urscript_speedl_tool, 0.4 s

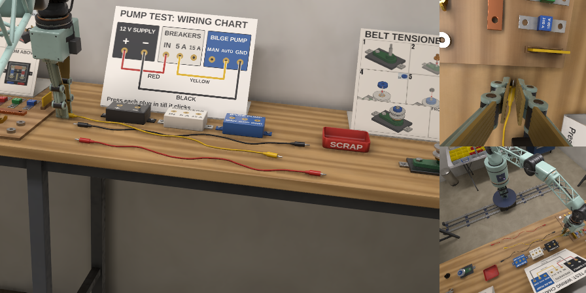R -384 561 1603, 4 99 16, 20 -16 97, 11. Camera 586, 3 37 93, 100 -7 0

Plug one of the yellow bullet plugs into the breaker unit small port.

speedl(in_tool([0.004, 0.001, -0.001, 0.00, 0.00, 0.00]), a=5)
rq_move(222)
